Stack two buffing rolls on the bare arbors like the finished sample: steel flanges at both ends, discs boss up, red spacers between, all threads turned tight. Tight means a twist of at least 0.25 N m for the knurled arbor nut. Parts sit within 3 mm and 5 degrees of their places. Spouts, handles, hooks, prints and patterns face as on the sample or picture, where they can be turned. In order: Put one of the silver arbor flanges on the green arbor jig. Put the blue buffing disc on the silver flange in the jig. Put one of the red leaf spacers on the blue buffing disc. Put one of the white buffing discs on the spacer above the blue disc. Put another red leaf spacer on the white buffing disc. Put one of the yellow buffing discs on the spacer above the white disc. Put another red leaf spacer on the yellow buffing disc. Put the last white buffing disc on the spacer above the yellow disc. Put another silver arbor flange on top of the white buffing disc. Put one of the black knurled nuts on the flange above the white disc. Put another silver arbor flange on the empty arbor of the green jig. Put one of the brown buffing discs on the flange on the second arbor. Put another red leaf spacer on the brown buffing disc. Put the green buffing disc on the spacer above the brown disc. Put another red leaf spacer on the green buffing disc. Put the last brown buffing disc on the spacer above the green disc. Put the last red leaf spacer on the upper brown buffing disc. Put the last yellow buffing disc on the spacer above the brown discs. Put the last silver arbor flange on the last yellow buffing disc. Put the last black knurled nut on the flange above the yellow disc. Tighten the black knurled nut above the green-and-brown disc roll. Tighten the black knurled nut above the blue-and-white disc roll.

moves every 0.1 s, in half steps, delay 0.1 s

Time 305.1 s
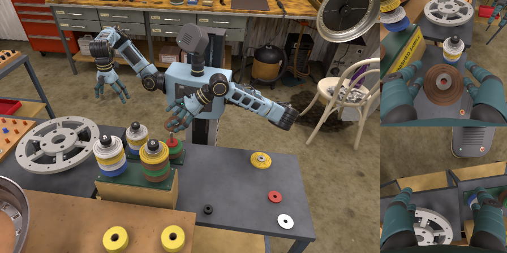C541 R415653479500600500595500470112t519434631i519566631m481566631r481434631e411616553 L482649434424565493491500600078t519547631i519453631m481453631r481547631e590649438

hold
hold
L502502501
Lm500507501r500492500
hold
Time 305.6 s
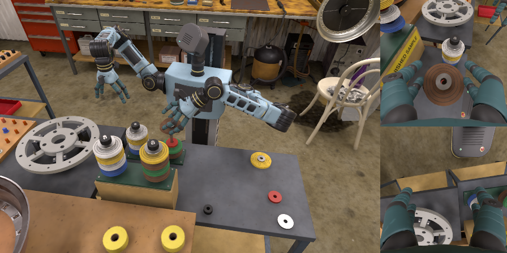C541 R415653479500600500595500470112t519434631i519566631m481566631r481434631e411616553 L480651433424564493491500600078t519547631i519453631m481453631r481548631e590650438

hold
hold
hold
L503500502
hold
Lm500509500
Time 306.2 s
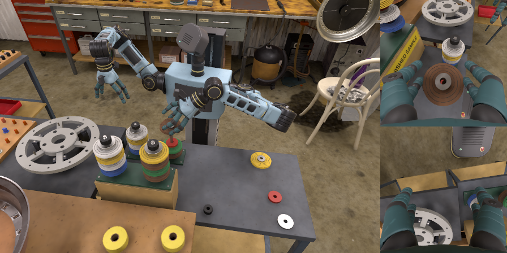C541 R415653479500600500595500470112t519434631i519566631m481566631r481434631e411616553 L480652433424564493491500600078t519547631i519453631m481452631r481547631e590650438

hold
hold
L500502503
L501504506
L500510507m500509500
L501514506
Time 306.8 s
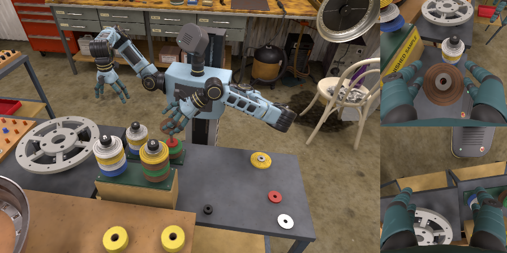C541 R415653479500600500595500470112t519434631i519566631m481566631r481434631e411616553 L480652434424564493491500600078t519547631i519453631m481453631r481547631e590650438

L500520503
L502524501
L502540501
L502554501
L502566501
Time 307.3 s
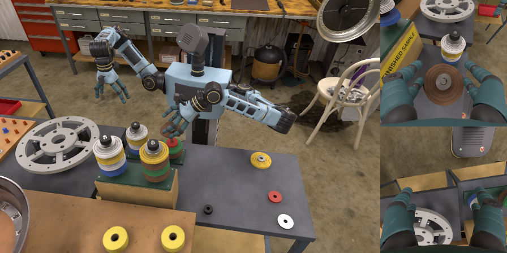C541 R415653479500600500595500470112t519434631i519566631m481566631r481434631e411616553 L480658434424564493491500600078t519547631i519453631m481454631r481547631e591652438

L503568502m500507501
L503560502
L502550501
L500534503r500494500
L500524503t500506500i500494500m500500501r500500501
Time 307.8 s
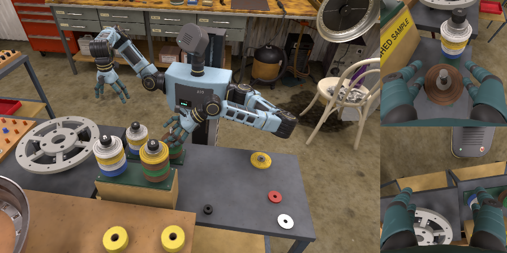C541 R415653479500600500595500470112t519434631i519566631m481566631r481434631e411616553 L480671434424564493491500600078t519547631i519453631m481454631r481547631e594659438

L502514501t500510499i500490500m500495501r500505501
L502508501m500495501r500506501
Lt500506500m500494501r500506501
Lt500502500m500495499r500505500
Lm500496499
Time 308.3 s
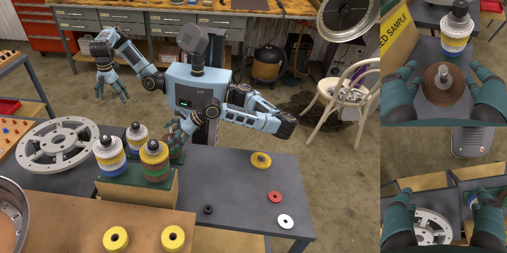C541 R415653479500600500595500470112t519434631i519566631m481566631r481434631e411616553 L480674434424564493491500600097t519557631i519444631m481445632r481555632e595660438

Lr500502499
hold
L502498501
L510494503
L525486503t500494500i500506500m500505500r500494500
L552474503t500488500i500512500m500511500r500488500e544494524
L576466501t500488500i500512500m500511500r500488500e562496537
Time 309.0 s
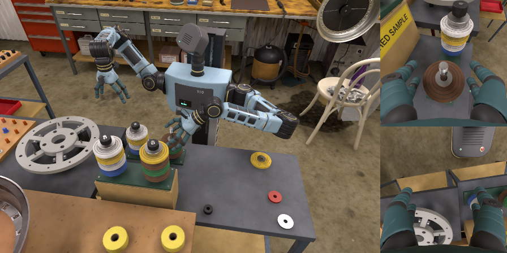C541 R415653479500600500595500470112t519434631i519566631m481566631r481434631e411616553 L482672434424564493491500600092t519554631i519446631m481445631r481555631e596660438

L600470488500496500500t500488500i500512500m500511500r500488500e582502554
L613482473500492500500t500495500i500505500m500510500r500495500e586512565
L616500455500490500500t500495500i500505500m500504500r500495500e589518574
L614514444501488498500i500504500m500504500r500496500
L612522437501486498500t500496500i500506500m500504500r500494500
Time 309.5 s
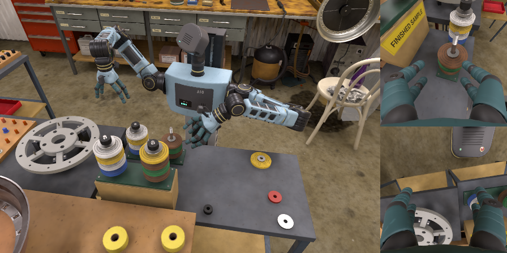C541 R415653479500600500595500470112t519434631i519566631m481566631r481434631e411616553 L506669428424564489486500599065t519540631i519459631m481459631r481542631e616662453

L611524435501486498500t500487499i500519498m500519498r500481498
L612526433500486500500t500495500i500506500m500506500r500494500
L612526433500486500500t500502500i500497500m500498500r500502500
L611524435500486500500m500492500
L610524436500486497500
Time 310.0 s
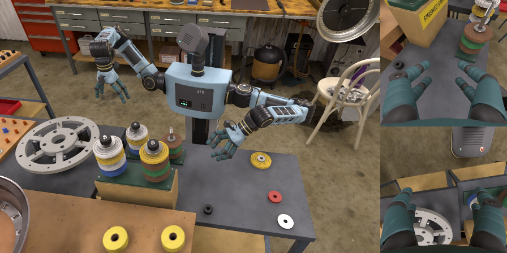C541 R415653479500600500595500470112t519434631i519566631m481566631r481434631e411616553 L529674413425563481476500597057t519537631i519464631m481464631r481536631e627665468

L610524436500486497500i500497500
L611526435500484497500t500501500
L610524433500484500500r500501500
L610524433500484500500
L608524435500486500500
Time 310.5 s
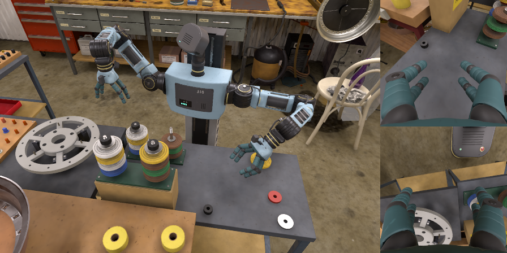C541 R415653479500600500595500470112t519434631i519566631m481566631r481434631e411616553 L553680398427563474465499594061t519539631i519462631m481461631r481538631e630665476

L608526435500486497500
L603524439500486497500
L595524443500486497500
L581524452498488499500
L562526461498490499500
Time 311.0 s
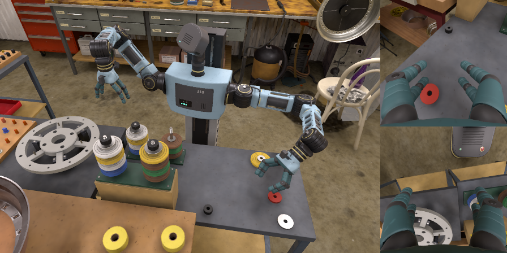C541 R415653479500600500595500470112t519434631i519566631m481566631r481434631e411616553 L575685385430564467457500590061t519539631i519461631m481461631r481538631e630665476

L540524475
L522520486
hold
hold
hold
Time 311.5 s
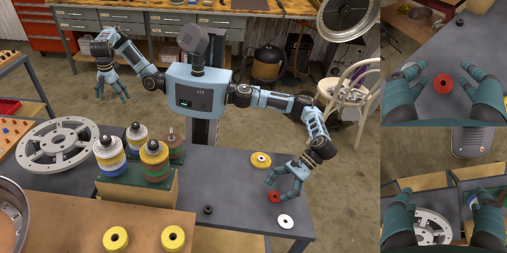C541 R415653479500600500595500470112t519434631i519566631m481566631r481434631e411616553 L580689381432564465455500589061t519539631i519461631m481461631r481538631e630665475

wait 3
L498498503
hold
hold
L499498502
hold
hold
L499508502
L500518503
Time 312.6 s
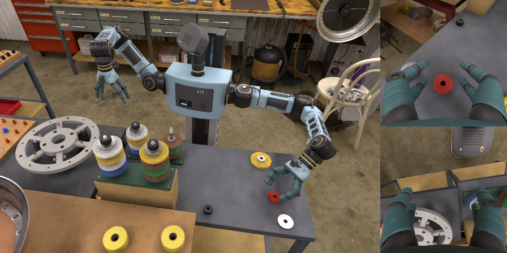C541 R415653479500600500595500470112t519434631i519566631m481566631r481434631e411616553 L580689382432564465454500589061t519539631i519461631m481461631r481538631e630665476

L502532501
L502538501
L499536502
L499528502t500495500i500505500m500505500r500495500
L499514502
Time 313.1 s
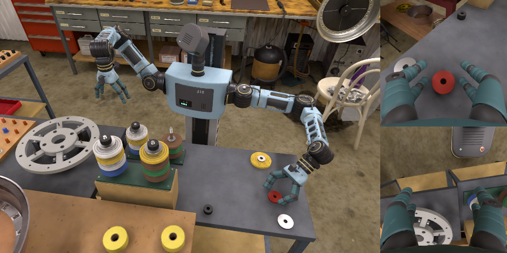C541 R415653479500600500595500470112t519434631i519566631m481566631r481434631e411616553 L580697381432564465454500589060t519538631i519462631m481462631r481538631e630666476

L499506502t500495500i500505500m500505500r500495500
Lt500495500i500505500m500505500r500495500
Lt500495500i500505500m500505500r500495500
Li500505500m500505500r500495500
Lt500497500r500495500
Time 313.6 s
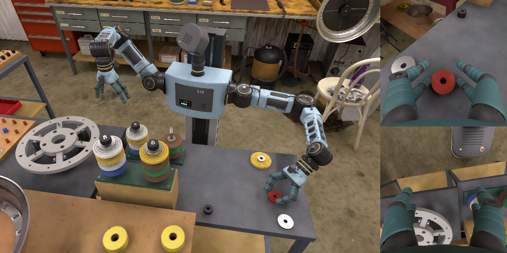C541 R415653479500600500595500470112t519434631i519566631m481566631r481434631e411616553 L580697382432564465454500589046t519531631i519469631m481468631r481533631e630666476

Lt500493499i500511498m500511498r500488498
L499498502t500485496i500522494m500522494r500477494
L499488502t500483495i500526491m500527491r500472491
L496470505500500500500t500505501i500493501m500500501r500497500
L482442512500502500500
